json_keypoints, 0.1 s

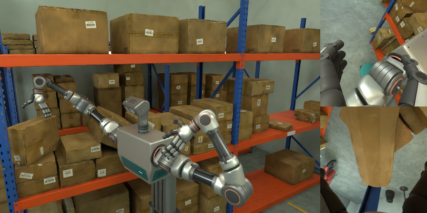R 478 -680 1590, 20 -17 -97, -56 79 -25, 126, tips 0 -102 125, 23 102 129, 0 102 129, -23 102 129. L 149 314 1569, 51 -61 -61, -60 -76 25, 116, tips 0 68 145, 23 -66 147, 0 -66 147, -23 -66 147. Base. Camera 865 1097 1997, -64 -74 -22, -76 65 0
{"right": {"points": [453.3, -660.1, 1705.6, 518.6, -737.6, 1608.3, 436.4, -622.6, 1571.3], "thumb": [0.0, -102.0, 125.2], "index": [23.0, 102.0, 128.8], "middle": [0.0, 101.9, 129.1], "ring": [-23.0, 102.1, 129.2]}, "left": {"points": [86.8, 387.2, 1642.0, 107.8, 262.6, 1586.5, 189.3, 366.3, 1552.0], "thumb": [0.0, 67.9, 145.0], "index": [23.0, -66.0, 146.8], "middle": [0.0, -66.1, 147.0], "ring": [-23.0, -66.0, 147.0]}, "base": [0.0, 0.0, 0.000]}

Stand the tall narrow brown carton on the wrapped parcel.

{"right": {"points": [461.0, -669.0, 1695.8, 522.9, -743.5, 1594.1, 440.8, -626.7, 1563.4], "thumb": [0.0, -90.0, 135.2], "index": [23.0, 89.0, 136.8], "middle": [0.0, 88.9, 137.1], "ring": [-23.0, 89.1, 137.2]}, "left": {"points": [86.9, 387.3, 1642.0, 107.8, 262.6, 1586.5, 189.4, 366.5, 1552.0], "thumb": [0.0, 67.7, 145.1], "index": [23.0, -66.3, 146.7], "middle": [0.0, -66.5, 147.0], "ring": [-23.0, -66.0, 147.4]}}
